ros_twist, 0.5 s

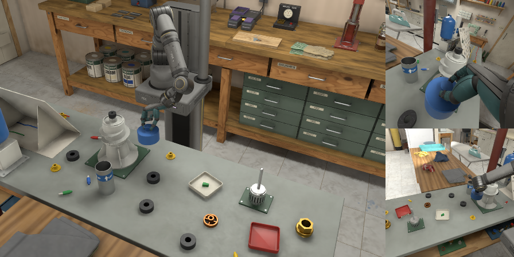R 471 165 189, 50 3 -87, 6 -100 0, 8, tips 15 25 104, 14 53 105, 5 38 53. Base. Camera 1407 797 1014, -73 -34 -60, -44 90 2

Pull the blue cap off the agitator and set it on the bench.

twist: {linear: {x: -0.006, y: 0.030, z: -0.189}, angular: {x: 0.00, y: 0.01, z: 0.01}}
gripper: {position: 0.000}
thumb: {thumb_x: -0.002, thumb_y: -0.001, thumb_z: 0.000}
index: {index_x: 0.000, index_y: 0.000, index_z: 0.000}
middle: {middle_x: 0.000, middle_y: 0.000, middle_z: 0.000}
cmd_vel: {linear: {x: 0.000, y: 0.000}, angular: {z: 0.000}}
